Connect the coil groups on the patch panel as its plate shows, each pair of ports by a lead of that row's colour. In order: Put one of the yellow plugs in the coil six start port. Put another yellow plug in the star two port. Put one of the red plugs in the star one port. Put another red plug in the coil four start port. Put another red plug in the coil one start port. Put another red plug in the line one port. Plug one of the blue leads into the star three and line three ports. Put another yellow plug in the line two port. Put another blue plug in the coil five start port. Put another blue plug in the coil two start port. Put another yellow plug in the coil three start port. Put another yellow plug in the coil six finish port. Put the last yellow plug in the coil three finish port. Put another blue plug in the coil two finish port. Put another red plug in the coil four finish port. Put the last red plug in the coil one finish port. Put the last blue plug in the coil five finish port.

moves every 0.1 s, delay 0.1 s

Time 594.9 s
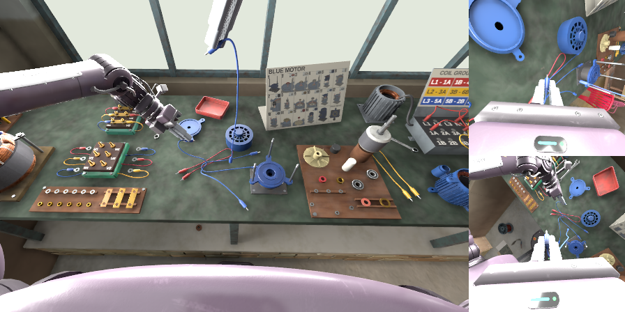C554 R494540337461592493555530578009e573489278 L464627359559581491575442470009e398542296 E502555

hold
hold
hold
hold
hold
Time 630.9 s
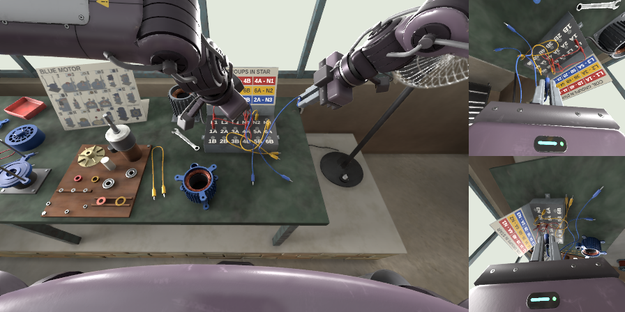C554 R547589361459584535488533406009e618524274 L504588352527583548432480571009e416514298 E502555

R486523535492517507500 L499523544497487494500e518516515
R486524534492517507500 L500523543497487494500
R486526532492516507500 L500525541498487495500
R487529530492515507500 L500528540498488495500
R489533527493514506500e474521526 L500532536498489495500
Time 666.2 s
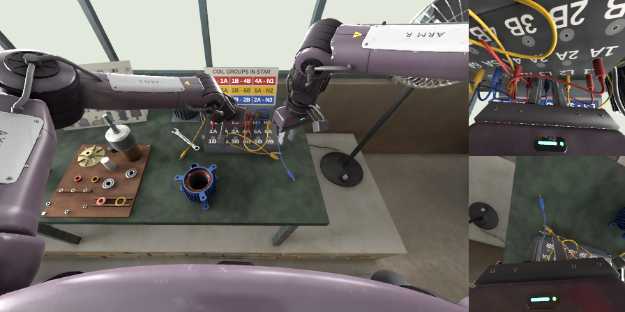C554 R543618347499600498408499460023e593524297 L504631391520574564404500529020e431545313 E502555

R512527482481501491500e457509519
R510533484484501492500
R509537486487501493500
R506531490492500496500
R504519493495500498500
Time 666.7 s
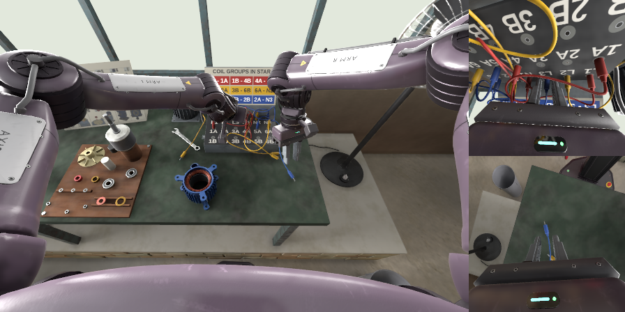C554 R549634339514593465407500463023e574532307 L504631392520574564404500529020e431546313 E502555

R502508496
R500502497500500499500
hold
hold
hold
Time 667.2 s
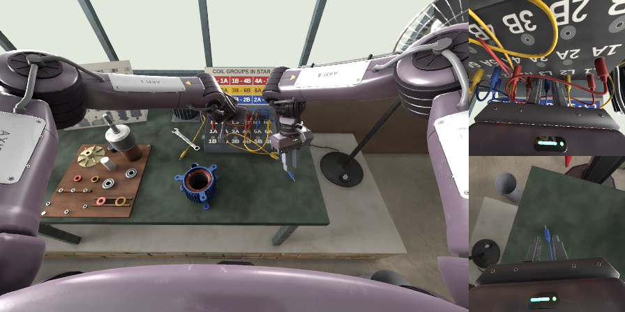C554 R550639337516591461407501463023e571536308 L504631392520574564404500529020e431546313 E502555

L500499499
L500499499
R501499498
L500500499
hold
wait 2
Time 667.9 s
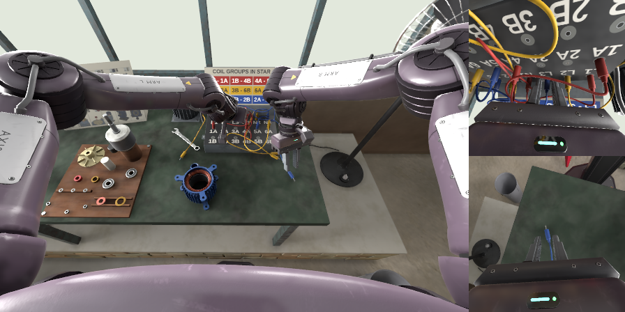C554 R550639337516591461407501463023e571536308 L504632392520574564404500529020e431546313 E502555

L500499499500500500480
hold
hold
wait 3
L499501498499500500500
L499504497498500500500
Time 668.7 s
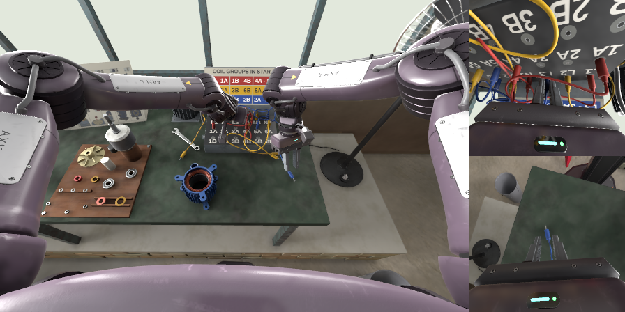C554 R550639337516591461407501463023e571536308 L504632392520574564404500529009e431546313 E502555

L498510494497500501500
L497518491495500502500
L497521490
L497522489494501502500
hold
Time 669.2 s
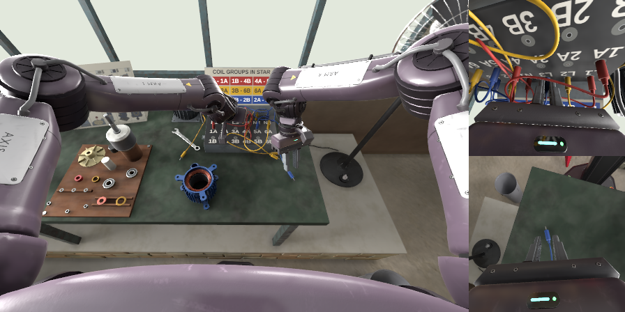C554 R550639338516591461407501463023e571536309 L504632393520574564404501529009e431547314 E502555

R500500500
hold
L498516492495501502500e507503502
L499505496498501501500
L500499499499501501500
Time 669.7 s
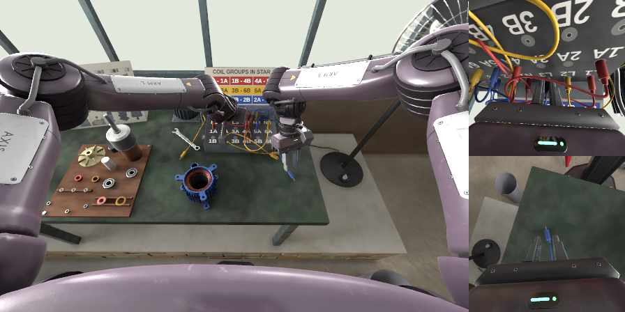C554 R550639338516591461407501463023e571536309 L504632393520574564404501529009e431547314 E502555

L500498499500501501500
hold
hold
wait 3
L499497499
hold
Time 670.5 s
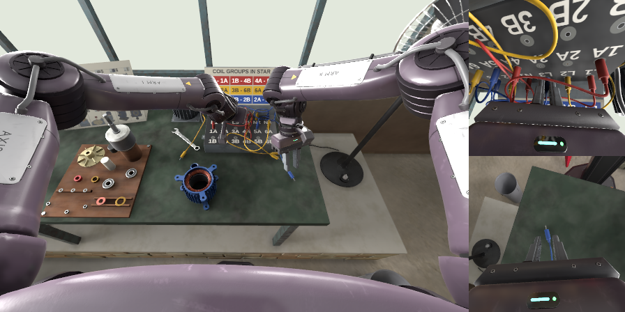C554 R550639337516591461407501463023e571536308 L504632392520574564405500530009e431546313 E502555

hold
L499497499500500500511
hold
hold
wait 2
L500501498
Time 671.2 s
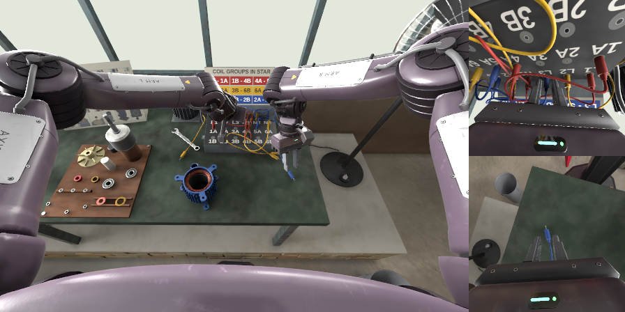C554 R550639337516591461407501463023e571536308 L504631392520574564405500530020e431546313 E502555

R501504496497496499500 L499496495500500500503
R502510492492489497500 L497487488
R502513491491488496500 L494474481e487483495
R500512493495492497500 L492463475e483478493
R500508495498497499477 L488459474497500501500e482477491
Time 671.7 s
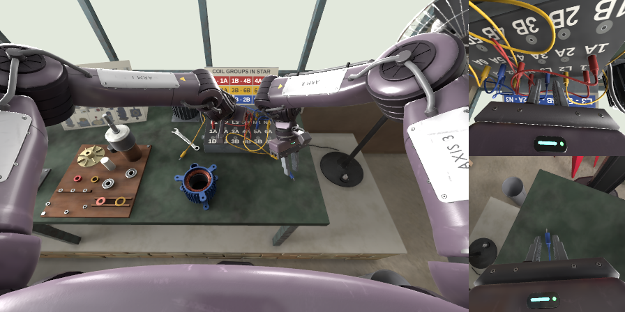C554 R551642335524586455412500452023e562540310 L502626388520574564405500530023e427541311 E502555

R501504497 L482465476492501504500e485476490
L475477478487501506500
L469491479482502508500
L465501480480502509500
L465505481479502509500
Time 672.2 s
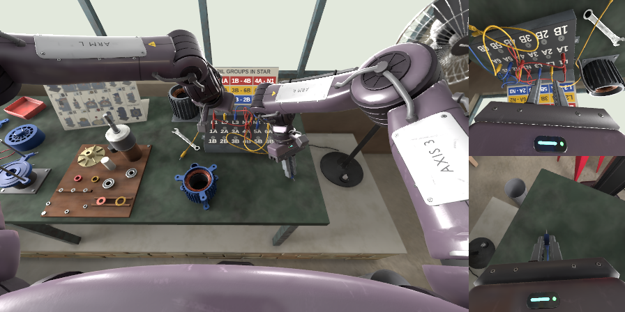C554 R551645334526585454414500450009e560542310 L491611376515586549405498532023e418530307 E502555

L465507481479502508500
L465507481480503508500
L466508481480503508500e512496504
L467511481479502508500e519493505
L469518482480502507500e523498508
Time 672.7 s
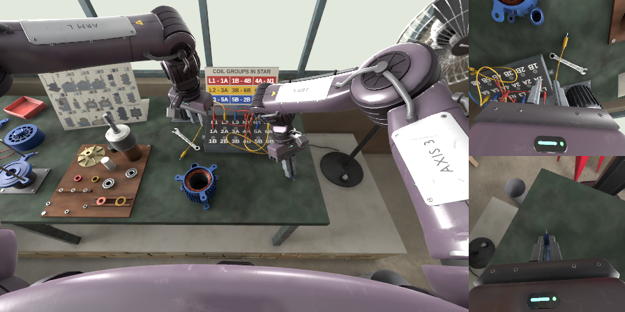C554 R551645334526585454414500450009e560542310 L472615366502599513407497538023e419528306 E502555

L471527484482502507500e523511511
L475535486485502506500e523520513
L482541488488502504500e523526513
L488536492491501503500
L493525495495501502500
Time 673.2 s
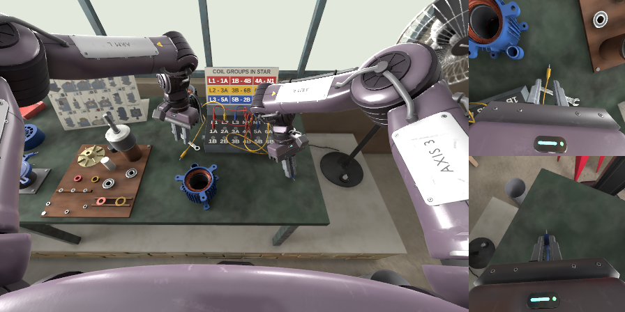C554 R551645334526585454414500450009e560542310 L458631358491598482409500542023e429534311 E502555

R501499498 L497513496498500501500
L499505497
hold
L500499499
hold
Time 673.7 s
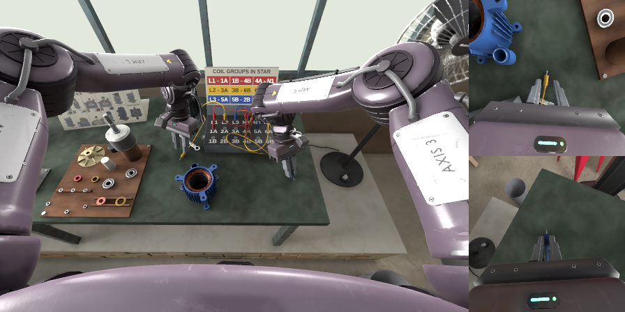C554 R551645334526585454414500450009e560542310 L455639357489597477409500542023e432539312 E502555

hold
hold
R501500498 L500500498
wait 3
R501492498 L501504498500502500496
R500483499502499501500e503485498 L501510497500504500500
R498471501504499503500e506470495 L501513496500503500500
R495462502505499505500e512465492 L500513496500502500500
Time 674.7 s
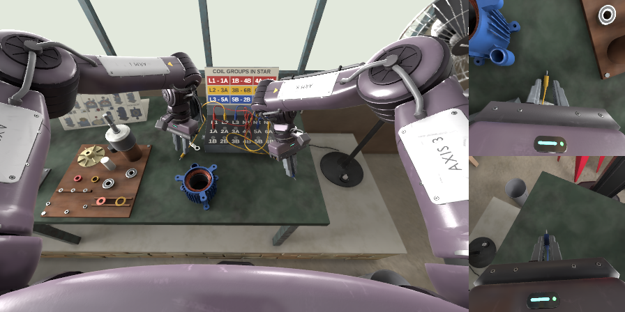C554 R551642334526586456414500449009e562539309 L456641356489597477411500545023e433540313 E502555

R492459504507499507500e517467490 L500511497
R490460507508499507500 L500507498500501500481
R489461508508499508500 L500503499
R487462509509499508500
R485465511510499508500
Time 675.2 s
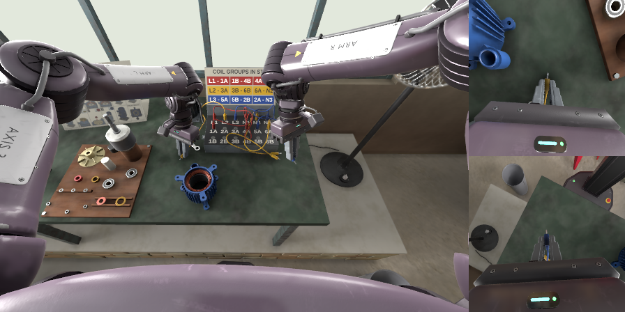C554 R546621338516593468415496447009e572520303 L456646356488596477412500547009e434543313 E502555

R482468513510499509500 L500501499500499500500
R479474515511498510500 L502501498500492499500
R477481518512498510500 L505500497501484498500
R475488519513498510500e509499496 L509499494500476497500
R473494520513498510500e508503498 L511499493498469496500
